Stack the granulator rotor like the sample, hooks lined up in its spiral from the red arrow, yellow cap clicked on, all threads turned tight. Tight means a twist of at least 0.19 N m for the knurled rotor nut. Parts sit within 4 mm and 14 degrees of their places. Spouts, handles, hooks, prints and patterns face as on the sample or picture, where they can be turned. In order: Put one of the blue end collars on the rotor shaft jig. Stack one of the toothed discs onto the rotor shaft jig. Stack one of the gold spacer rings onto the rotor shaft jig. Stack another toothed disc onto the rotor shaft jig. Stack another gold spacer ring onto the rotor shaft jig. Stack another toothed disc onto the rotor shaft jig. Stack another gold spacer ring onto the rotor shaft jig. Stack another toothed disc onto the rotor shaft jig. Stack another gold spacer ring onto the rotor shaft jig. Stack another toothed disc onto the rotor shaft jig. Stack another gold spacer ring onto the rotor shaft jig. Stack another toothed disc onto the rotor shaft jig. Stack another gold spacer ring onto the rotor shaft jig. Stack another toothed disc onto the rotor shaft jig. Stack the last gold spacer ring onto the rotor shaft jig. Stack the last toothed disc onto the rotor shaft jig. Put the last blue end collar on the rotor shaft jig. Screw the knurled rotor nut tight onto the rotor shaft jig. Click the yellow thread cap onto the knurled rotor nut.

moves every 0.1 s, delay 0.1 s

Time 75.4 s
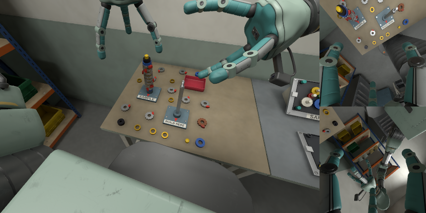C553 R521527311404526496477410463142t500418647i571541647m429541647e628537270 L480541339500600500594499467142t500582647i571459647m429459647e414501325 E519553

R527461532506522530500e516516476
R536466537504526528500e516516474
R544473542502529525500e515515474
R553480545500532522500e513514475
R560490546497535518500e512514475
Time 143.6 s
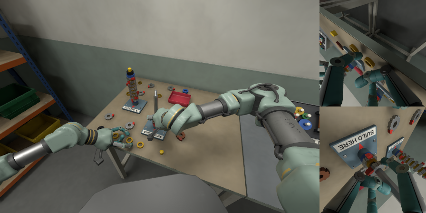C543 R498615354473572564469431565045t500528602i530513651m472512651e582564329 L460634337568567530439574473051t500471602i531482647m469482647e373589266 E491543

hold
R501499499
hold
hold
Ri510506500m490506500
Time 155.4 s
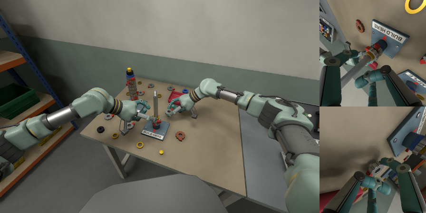C543 R517627382433574507426433507045t500528602i529513650m471513650e596570321 L482605352569566530440575473066t500472602i541476647m460477647e387576291 E491543

R493445485500512502500 L450464477
R493441483500512502500 L449464477499500501500
R494439482500512502500 L448465478499500501500
R495438481501513501500 L448465478
R496438481501513501500 L448465478500500501500
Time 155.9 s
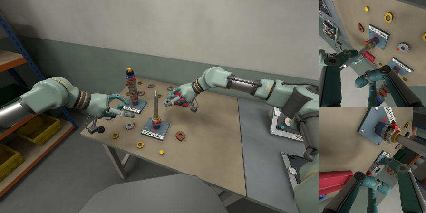C543 R514602376434572520431431521045t500528602i529513650m471513650e606554317 L460590343568567530439574472065t500472602i541476647m460477647e371564276 E491543

R497438480500513502500e511460491 L448466478
R498439479500512502500 L448465478499500502500
R496440477500512502500 L448465478
R489446473500512501500 L449465478
R479455469500512501500 L449466478499501501500
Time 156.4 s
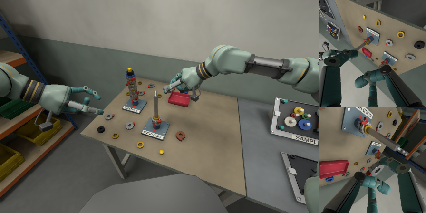C543 R512576367438571533437429533045t500528602i529513650m471513650e610537313 L436575333566569530437573472065t500472602i541476647m460477647e361555259 E491543

R469470468501511501500 L448466478
R463483472501510502500 L448466478500500502500
R468494479500508502500 L451467479
R478499487500505501500 L456470481
R490501493500503501500 L467477485499500501500
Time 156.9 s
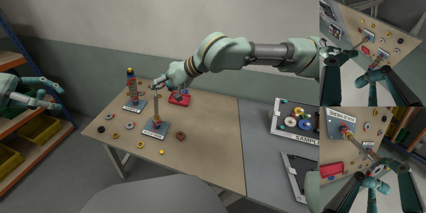C543 R499569357442570542443428540045t500528602i529513650m471513650e603527317 L414561324565570529436572472066t500472602i541476647m460477647e357549246 E491543

L479484490
L490491494
hold
L500498499
hold
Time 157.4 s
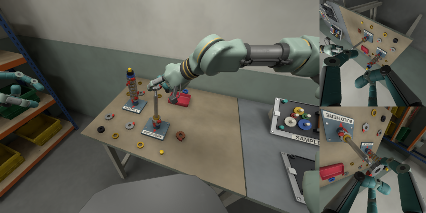C543 R498569356442569543444428541045t500528602i529513650m471513650e602527317 L408557322565570529436571471066t500472602i541476647m460477647e356548243 E491543

hold
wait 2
R502499499 L503499499
R503499499 L504499499
hold
R502499499 L502498499
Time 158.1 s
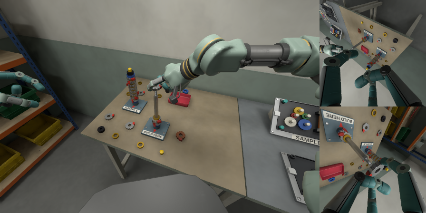C543 R499569356442569543444428541045t500528602i529513650m471513650e602527317 L409557322565571529436571471066t500472602i541476647m460477647e356548244 E491543

hold
hold
hold
R502500498499500498500
R502502497499501497500
R502508497498501496500
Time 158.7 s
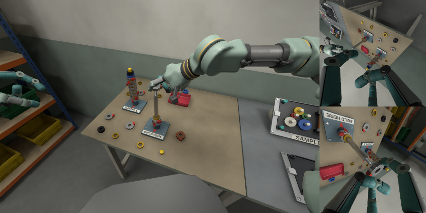C543 R499570356443570542443429542045t500528602i529513650m471513650e601527317 L409557322565571529436571471065t500472602i541476647m460477647e356548244 E491543

R502514498
R502521499
R502525499
R502528498
R501530499500500500500
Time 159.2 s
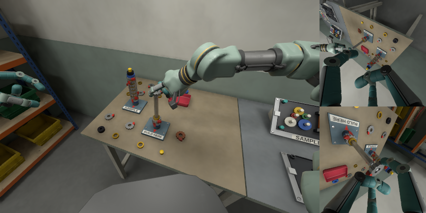C543 R499578356445573542442431543045t500528602i529513650m471513650e601531319 L409557322565571529436571471065t500472602i541476647m460477647e356548244 E491543

R501538499
R501546499
R502551498e497535506
R502551498
R501544498
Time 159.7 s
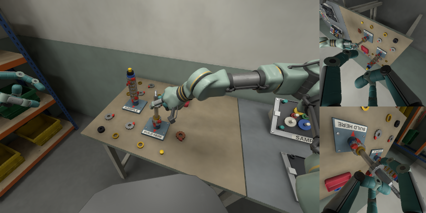C543 R499597356445573541441431543045t500528602i529513650m471513650e600545322 L409557322565571529436571471066t500472602i541476647m460477647e357548244 E491543

R501535499
R501524499
R502515499
R502507499
hold
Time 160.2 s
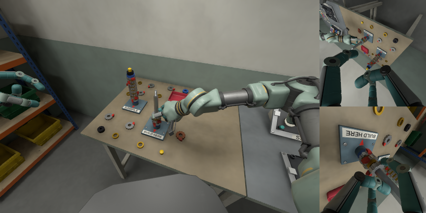C543 R499611356445573541441431543045t500528602i529513650m471513651e600554322 L409557322565571529436571471066t500472602i541476647m460477647e356548244 E491543

hold
hold
hold
Ri510506500m490506500
hold
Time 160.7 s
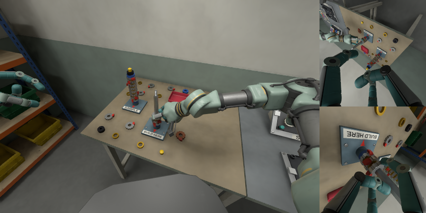C543 R499611356445573541441431543047t500528602i531514650m470514651e600554322 L409557322565571529436571471065t500472602i541476647m460477647e357548244 E491543

Ri510506500m490506500
R500499499i506505498m494504498
Ri501503498m498503498
Ri499502498m500503498
R501499499i498501498m502501498
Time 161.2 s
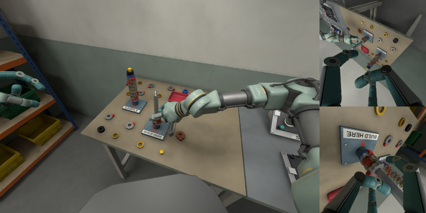C543 R499611356445573541441431543061t500528602i539521648m461521648e600554322 L409557322565571529436571471065t500472602i541476647m460477647e356548244 E491543

hold
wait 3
R504495496
R508489493
R513480486
R514474477
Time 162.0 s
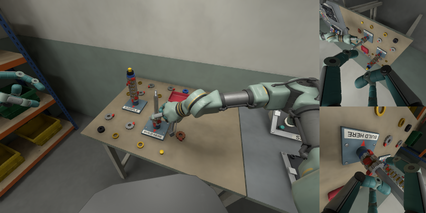C543 R501609355445573542441431543060t500528602i538522647m463521647e602552321 L409557322565571529436571471065t500472602i541476647m460477647e357548244 E491543

R500478466501500501500
R480488458501500502500
R460501461501499502500
R450511469501499502500
R445518482501500502500e439522527
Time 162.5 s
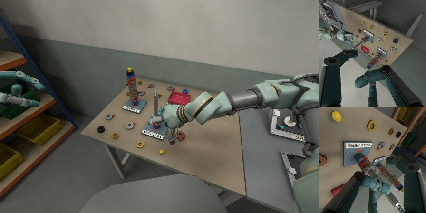C543 R494604340444571542443430542060t500528602i538522647m463521647e594552326 L409557322565571529436571471066t500472602i541476647m460477647e356548244 E491543

R443522491501500502500e437524523
R443524500502500502500e439527517
R444526506e444528512
R446525511501500502500e447526507
R447526512501500502500
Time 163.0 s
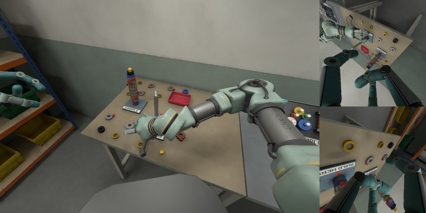C543 R469615339442569543444428541060t500528602i538522647m463521647e568564333 L409557322565571529436571471066t500472602i541476647m460477647e357548244 E491543

R450526510501500502500
R456524508
R468519504
R482515501501500501500
R493508499
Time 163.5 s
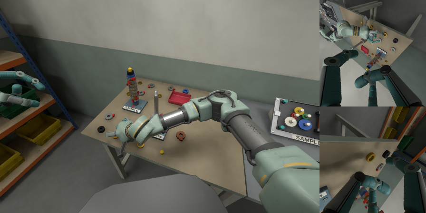C543 R450625343441568544445427540060t500528602i538522647m463521647e552573332 L409557322565571529436571471065t500472602i541476647m460477647e357548244 E491543

hold
hold
hold
hold
R501503499
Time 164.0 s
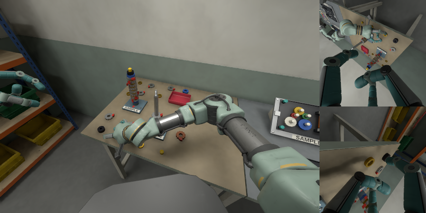C543 R448627343441567544446426540060t500528602i538522647m463521647e551575332 L409557322565571529436571471066t500472602i541476647m460477647e357548244 E491543

R501507499
R501513498
R501515498
R501514498
R501511499e500506498
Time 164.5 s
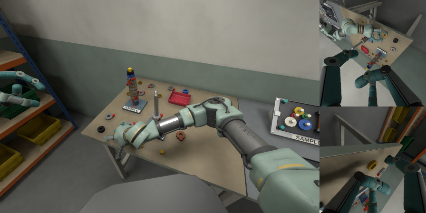C543 R448632343441567544446426540060t500528602i538522647m463521647e551579330 L409557322565571529436571471066t500472602i541476647m460477647e357548244 E491543

hold
hold
hold
hold
Ri497498501m504498501
Rm503499501
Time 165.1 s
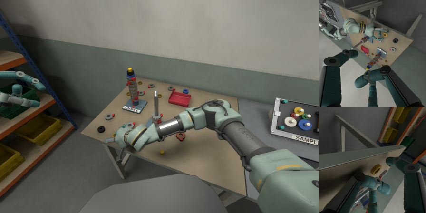C543 R448634343441567544446426540060t500528602i538522647m463521647e551580330 L409557322565571529436571471066t500472602i541476647m460477647e357548244 E491543

Rm503499501
Ri497498501m503499501
Ri497498501m503498501
Rm503498501
Ri497498501m503498501
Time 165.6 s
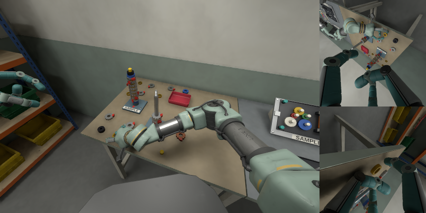C543 R448634343441567544446426540053t500528602i533519648m468519649e551580330 L409557322565571529436571471065t500472602i541476647m460477647e357548244 E491543

Ri497499501m503498501
R501499499i497499501m503498501
Ri497498501m504498501
Ri497498501m504498500
Ri497498501m505497500
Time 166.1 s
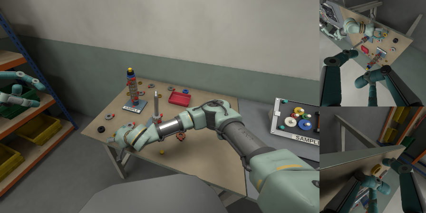C543 R448634343441567544446426540046t500528602i529517650m472516651e551580330 L409557322565571529436571471066t500472602i541476647m460477647e357548244 E491543

Ri496498500m505497499
Ri495497499m505497499
Ri495497499m505497499
Ri495497499
hold
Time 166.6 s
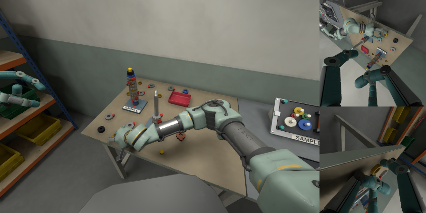C543 R448634343441567544446426540039t500528602i524514650m477514650e551580330 L409557322565571529436571471066t500472602i541476647m460477647e357548244 E491543

Ri498497500m501498500
Ri499498500 L502499500
R502496499 L503503503500501500500
R502491499i500498500 L504508507
R503483500 L505518515500502501500
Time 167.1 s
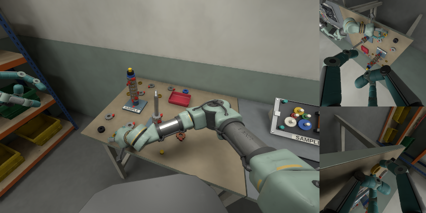C543 R448633342441567544446426540038t500528602i523513650m477513650e551579330 L409559323565571528435571472065t500472602i541476647m460477647e357548245 E491543

R505476501i499499500m502499500 L507527523500502501500
R512465502 L509537531500503501500
R520456504e519463509 L511542536500503501500
R527447505500499501500e528453509 L512545538500503501500
R530442506e531450506 L512545538500503501500e514518537
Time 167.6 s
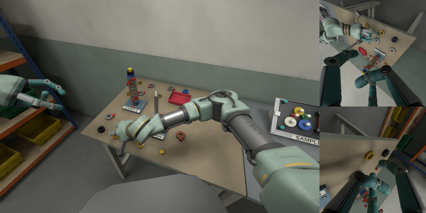C543 R454618344440567544446426540035t500528602i522512650m479512650e557567333 L413575337566571525434570474065t500472602i541476647m460477647e360554256 E491543

R531441506 L512546538500503502500
R531440506 L511545538500503502500
R532441507 L511546538500503502500
R533441508 L511546537500503501500
R536444509 L511546537500503501500
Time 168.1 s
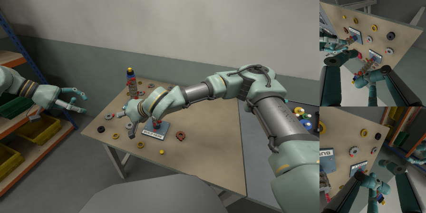C543 R468592347440567544446425539035t500528602i522512650m479512650e572545332 L417596354566573521431569477066t500472602i541476647m460477647e368563272 E491543

R539447510 L511546537500503501500
R545452512 L511546537500503502500
R550458513 L511547536500503502500
R552467514 L510544532501503502500
R550476513 L509541528501503502500
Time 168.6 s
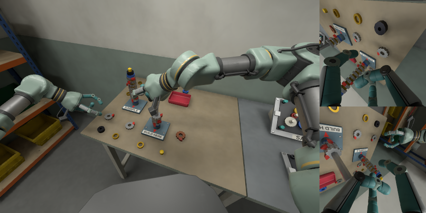C543 R487572353440567544446425539035t500528602i522512650m479512650e593532323 L421617370566574517429568481066t500472602i541476647m460477647e384573289 E491543

R540486511 L507531519
R528493507 L504522511500501501500
R515498503 L501511504
hold
hold
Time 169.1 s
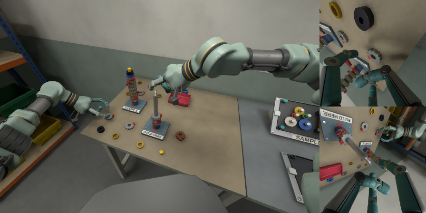C543 R499569356439567544446425539035t500528602i522512650m479512650e603532317 L422627376565574515428567482065t500472602i541476647m460477647e393576296 E491543

hold
hold
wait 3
R499499499 L500497497
hold
hold
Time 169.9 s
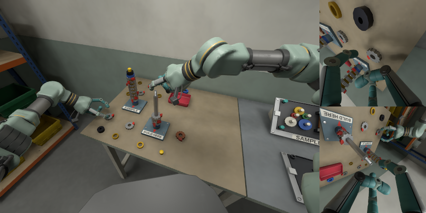C543 R498569356440567544446425539035t500528602i522512650m479512650e603532317 L422627375565574516428567482065t500472602i541476647m460477647e393576296 E491543

hold
hold
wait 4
Ri503503499m497502499
hold
hold
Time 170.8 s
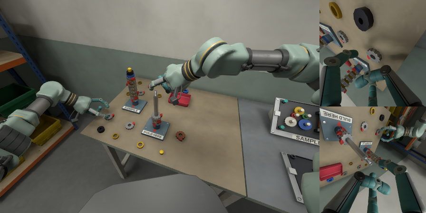C543 R498569356440567544446425539037t500528602i523513650m478512650e603532317 L422627375565574516428567482066t500472602i541476647m460477647e393576296 E491543

Ri503502499m497502499
Ri503502499m497502499
Ri503502499m497502499
Ri503502499m497502499
Ri503502499m497502499
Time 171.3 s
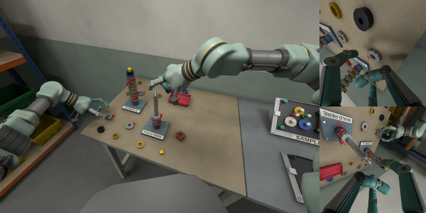C543 R498569356440567544446425539044t500528602i528516648m474515648e603532317 L422627375565574516428567482065t500472602i541476647m460477647e393576296 E491543

Ri503502499m497502499
Rm497502499
Rm497502499
hold
hold
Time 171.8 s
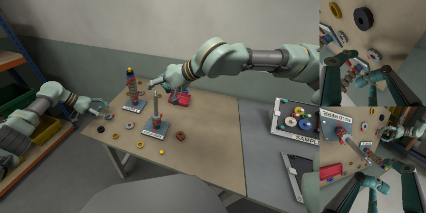C543 R498569356440567544446425539050t500528602i531518647m469518647e603532317 L422627375565574516428567482065t500472602i541476647m460477647e393576296 E491543

R495501497
R488505495
R476512491
R466519489
R457526486
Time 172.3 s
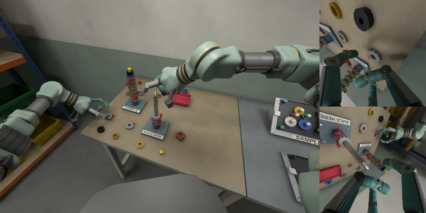C543 R491573354440567544446426539050t500528602i531518647m469518646e597533321 L422627375565574516428567482066t500472602i541476647m460477647e393576296 E491543

R454533485
R455538485
R457542485
R460544487e455534517
R463547488e456536513
